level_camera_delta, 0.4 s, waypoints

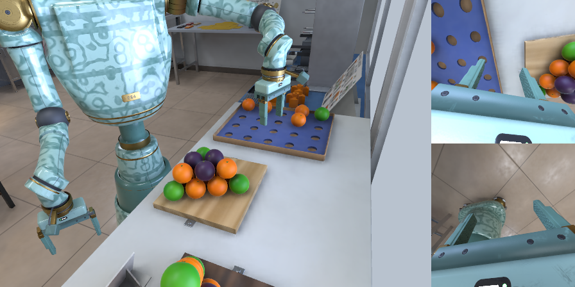R -436 618 516, 0 100 0, -87 0 -50, 110. L 147 384 755, 0 100 0, -72 0 -69, 68. Base. Camera 1385, -3 53 85, 100 6 0

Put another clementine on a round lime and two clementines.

R500500500 L598531631501521501500 B500500500
